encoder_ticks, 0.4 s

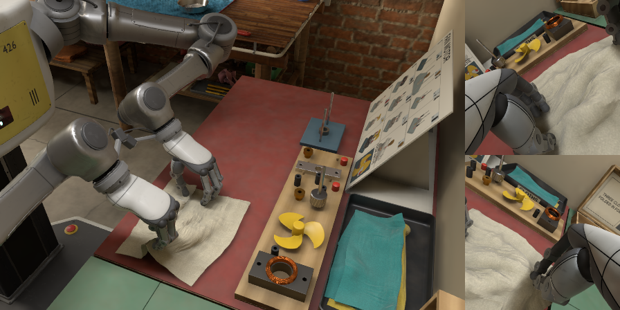R joints 72 54 -81 140 36 -88 105, 537 -86 64, 3 7 -100, 100 0 3, 0, tips 18 45 131, 25 51 134, 3 49 133, -11 49 131. L joints 66 49 -84 138 28 -91 106, 520 75 16, 3 -5 -100, -100 0 -3, 34, tips 15 -26 134, 25 -76 136, 6 -77 135, -11 -75 132. Torso joints 564. Base. Camera 854 -514 677, -30 72 -63, 92 39 1
2862,2658,1126,3635,2463,1046,3248,0,18,45,131,25,51,134,3,49,133,-11,49,131,2796,2603,1092,3623,2372,1008,3257,34,15,-26,134,25,-76,136,6,-77,135,-11,-75,132,564,0,0,2048

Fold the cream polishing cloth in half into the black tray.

2863,2658,1127,3636,2464,1045,3248,0,19,67,120,19,33,125,5,42,130,-11,51,131,2791,2602,1088,3621,2365,1010,3258,0,17,-54,125,23,-59,131,6,-67,132,-11,-70,132,564,0,0,2048
